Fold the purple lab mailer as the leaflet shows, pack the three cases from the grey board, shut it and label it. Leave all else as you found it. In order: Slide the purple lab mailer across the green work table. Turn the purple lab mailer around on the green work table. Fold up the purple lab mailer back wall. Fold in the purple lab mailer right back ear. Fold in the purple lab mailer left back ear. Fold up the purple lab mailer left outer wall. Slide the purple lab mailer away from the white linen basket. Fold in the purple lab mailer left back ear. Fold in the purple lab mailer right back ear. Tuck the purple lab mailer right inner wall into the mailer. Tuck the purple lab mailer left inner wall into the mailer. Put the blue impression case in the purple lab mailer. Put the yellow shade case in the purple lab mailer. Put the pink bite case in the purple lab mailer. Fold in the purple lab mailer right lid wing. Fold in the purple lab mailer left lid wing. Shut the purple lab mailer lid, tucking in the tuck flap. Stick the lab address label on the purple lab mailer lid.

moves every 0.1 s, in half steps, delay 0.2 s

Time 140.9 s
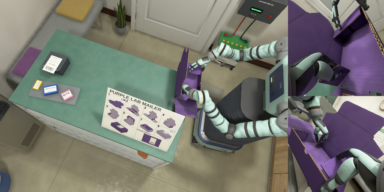C567 R612785418489598482403485481080t513490603i517589604m504591604e693788457 L588793381482598504551513415000t512464603i518456605m504455605e655785318

R496520501515506471500m499496502
R497522503513508471500e467484480
R499524504513510471500m498494503
R500524506510512472500
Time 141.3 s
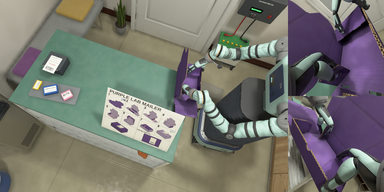C567 R612788418505600493401504484080t512490603i517589604m505593604e685784454 L588793381482598505551513415000t512464603i518456605m504455605e655785318

R500526513510516472500m496489504
R499532515508516473500t501500500m494487504
R500536517507514475500t500498500i500501500m491484505
R500536517506510479500m489481506
